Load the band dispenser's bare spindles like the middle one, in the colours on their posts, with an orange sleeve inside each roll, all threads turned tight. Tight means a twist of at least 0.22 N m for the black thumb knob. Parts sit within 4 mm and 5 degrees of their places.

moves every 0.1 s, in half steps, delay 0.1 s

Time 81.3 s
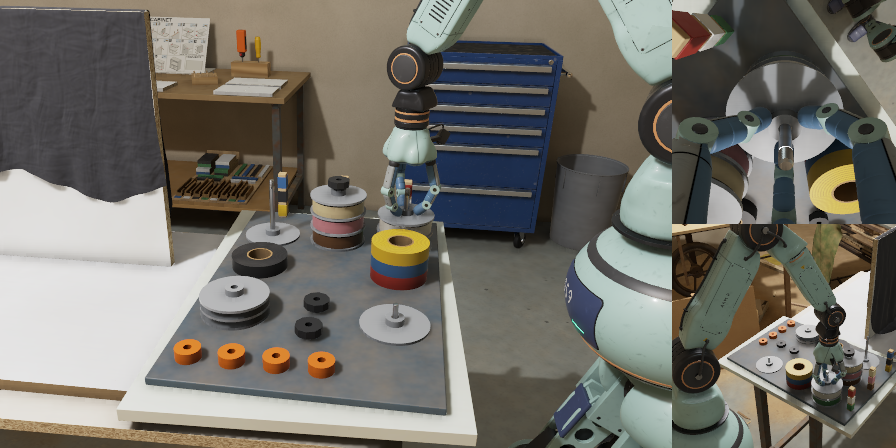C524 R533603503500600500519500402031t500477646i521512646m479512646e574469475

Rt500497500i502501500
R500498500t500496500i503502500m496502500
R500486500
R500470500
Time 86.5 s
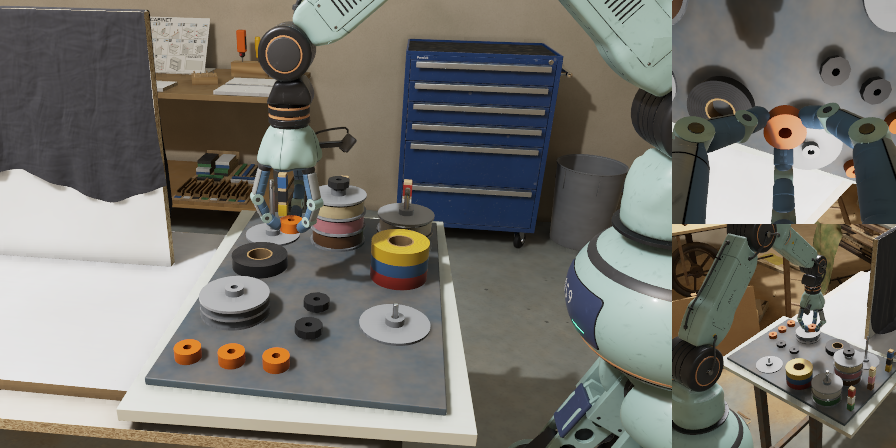C524 R481588469500600499474499403028t500478646i519511646m480511646e555481458

R468456618502510499500
R469454620503510501500
R468456618503510501500
R470458612500510500500
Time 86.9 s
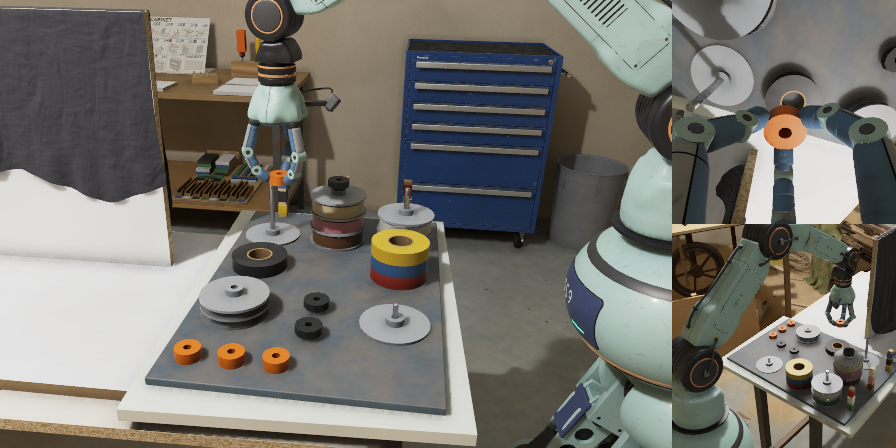C524 R475579493500600500468500405028t500478646i519511646m480511646e553485470

R473464602500508500500
R480478583503506501500
R485496556503504501500
R492512526
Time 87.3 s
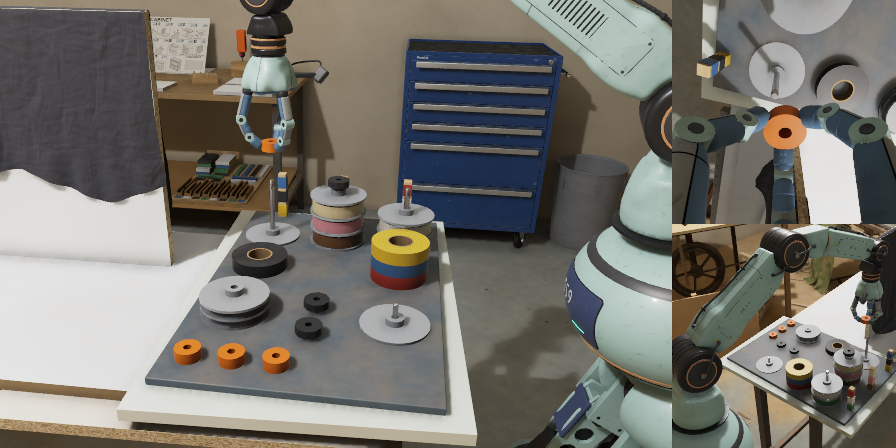C524 R471574510500600500463500407028t500478646i519511646m480511646e549493478

R496520508500502500500
R500516500
hold
hold
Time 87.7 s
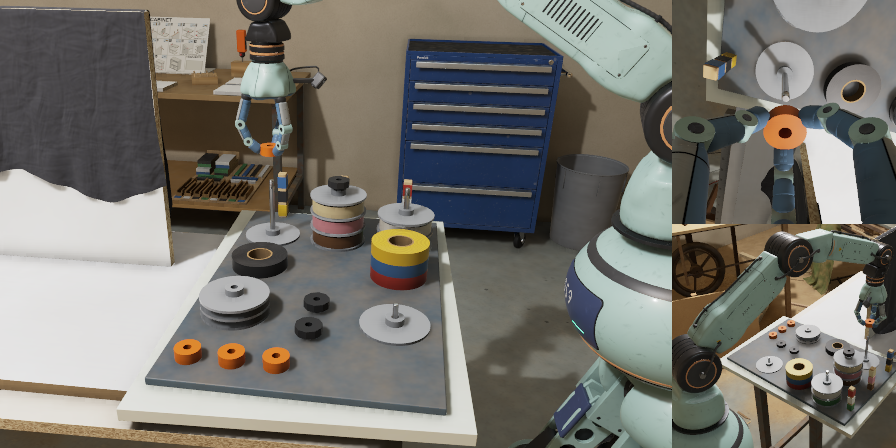C524 R471577512500600500463500407028t500478646i519511646m480511646e548494479

hold
R501510497
R501524497
R501538497
R502546499
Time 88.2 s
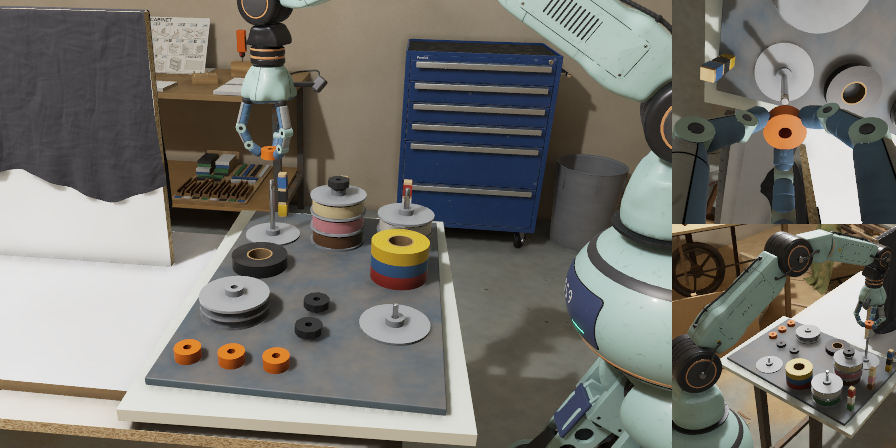C524 R471581511500600500463500407028t500478646i519511646m480511646e548495479

R502540499
R500528500
R500514500
hold
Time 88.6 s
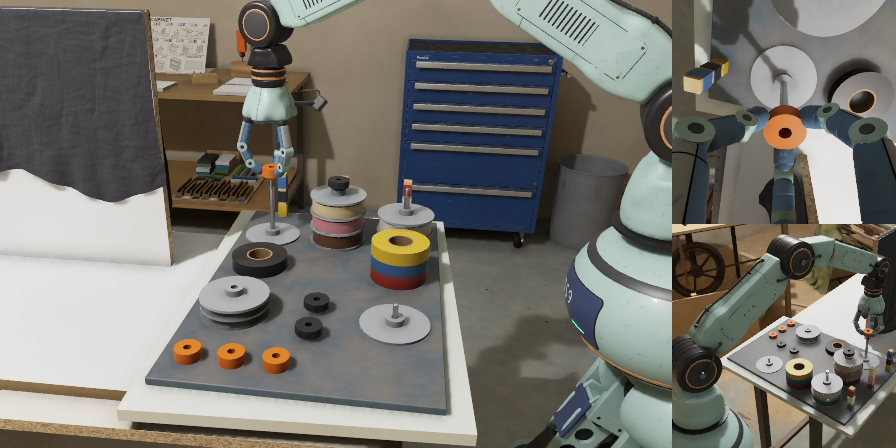C524 R471588511500600500463500407028t500478646i519511646m480511646e547497480

hold
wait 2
R500502500
R500506500
R500510500
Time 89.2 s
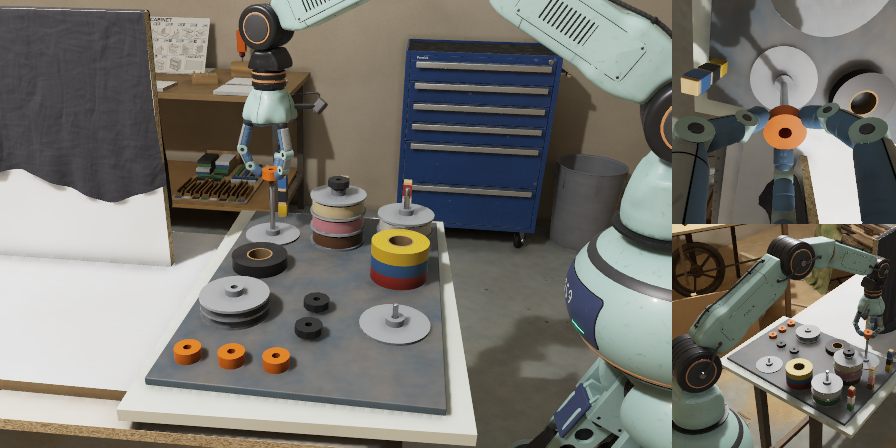C524 R471589511500600500463500407028t500478646i519511646m480511646e547497480

R500510500
R500510500
R500510500
R500510500
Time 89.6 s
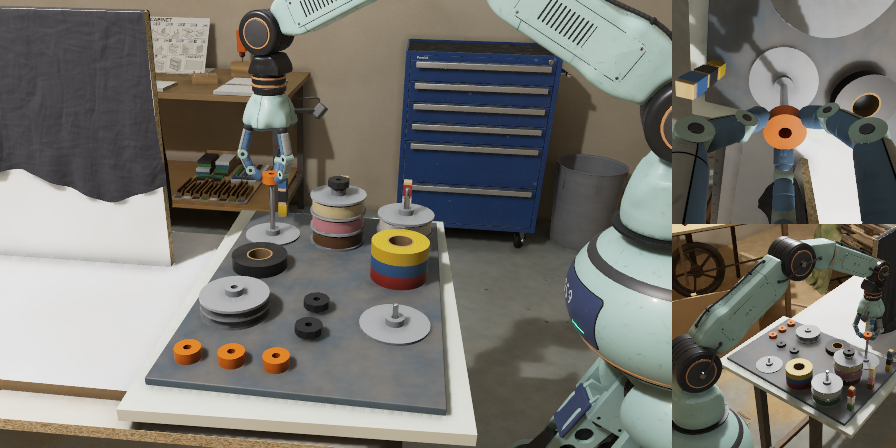C524 R471592511500600500463500407028t500478646i519511646m480511646e546498480

R500510500
R500510500
R500510500
R500506500
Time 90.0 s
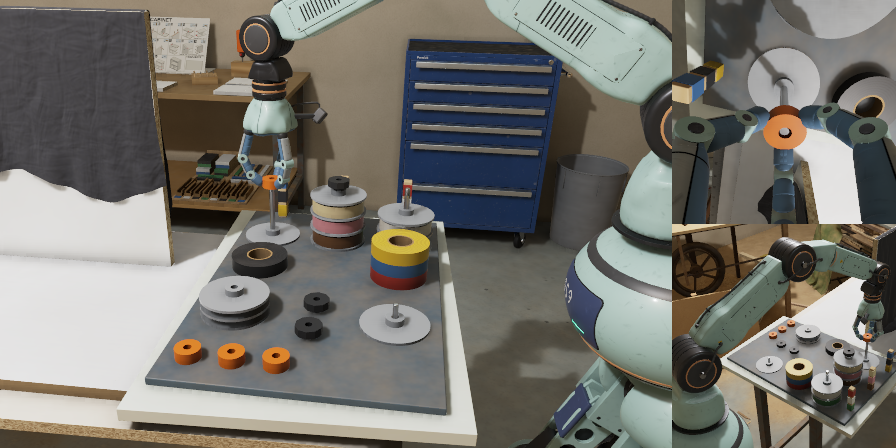C524 R471593511500600500463500407028t500478646i519511646m480511646e546499480

R500504500
Rm513495494
hold
hold
